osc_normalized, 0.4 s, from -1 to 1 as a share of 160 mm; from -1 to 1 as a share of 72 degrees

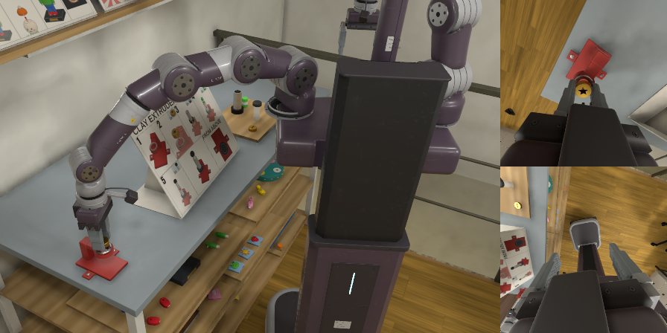R 347 -23 391, 0 0 -100, 0 -100 0, 94. L -228 638 96, 0 0 -100, 100 -4 0, 31. Base. Camera -1042 259 909, 82 2 -57, 5 -100 3

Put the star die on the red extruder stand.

[0.000, 0.000, 0.000, 0.000, 0.000, 0.000, -1.00, 0.001, 0.004, -0.069, 0.000, 0.000, 0.000, 0.47, 0.000, 0.000, 0.000]
